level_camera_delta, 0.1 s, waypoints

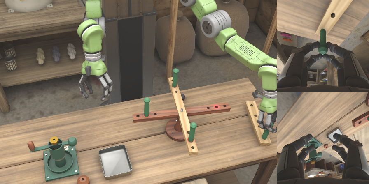R -165 1002 949, 3 94 -34, 92 -16 -35, 55, tips 19 -35 146, 18 36 147, -18 35 146, -18 -35 147. L 528 1095 857, 20 93 -31, 85 0 53, 14, tips 18 15 146, 18 -15 146, -18 -8 143, -18 8 143. Base. Camera 2003, 0 72 69, 100 0 0

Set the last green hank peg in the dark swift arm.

R500501500500500500499t500500500i500500500m500501500r500499500 L500490500500500500486t500483493i500522490m500514493r500486493 B500500500
